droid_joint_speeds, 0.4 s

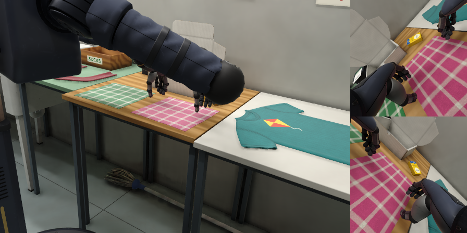R joints 54 47 -70 105 42 -58 39, 554 -156 54, 0 0 -100, 92 38 0, 45, tips 15 17 124, 21 76 125, 4 77 125, -12 77 122, -28 79 109. L joints 64 29 -87 108 29 -81 82, 517 46 55, 0 0 -100, -100 3 0, 45, tips 15 -17 125, 21 -77 126, 4 -77 125, -12 -77 122, -28 -79 109. Torso joints 700. Base. Camera -253 -834 445, 65 65 -39, 72 -69 6

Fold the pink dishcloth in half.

[-0.08, -0.06, -0.10, -0.12, -0.14, 0.15, 0.06, 0.54, 0.000, 0.000, 0.000, 0.000, 0.000, 0.000, 0.000, 0.000, 0.000, 0.000, 0.000, 0.000, 0.000, 0.000, 0.000, -0.09, -0.05, -0.11, -0.15, -0.13, 0.14, 0.06, 0.53, 0.000, 0.000, 0.000, 0.000, 0.000, 0.000, 0.000, 0.000, 0.000, 0.000, 0.000, 0.000, 0.000, 0.000, 0.000, 0.002, 0.000, 0.000, 0.000]
